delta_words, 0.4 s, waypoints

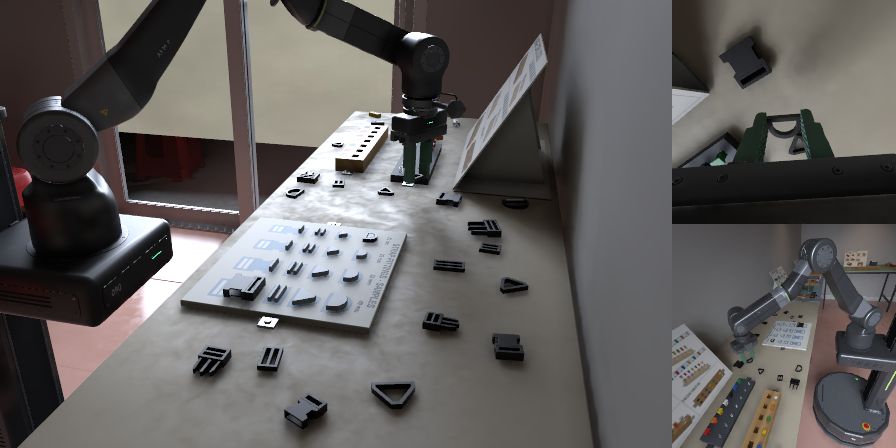R 155 403 1132, 0 100 0, -73 0 -69, 33. Base. Camera 457, 0 41 91, 100 0 0

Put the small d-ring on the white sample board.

R left 37 up 13 near 78 cw 43 close 11
